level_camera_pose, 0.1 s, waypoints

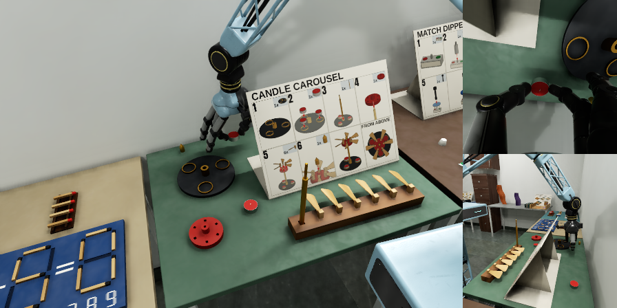R -51 584 803, -5 99 11, -93 0 -37, 32, tips 0 -29 176, 30 96 176, 0 27 178, -30 96 176. Camera 653, -6 64 76, 100 10 0
R487646451495599511407500463032t500500500i500500500m500500500r500500500

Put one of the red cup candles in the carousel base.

R479647446494599514407500462018t500512497m500482495
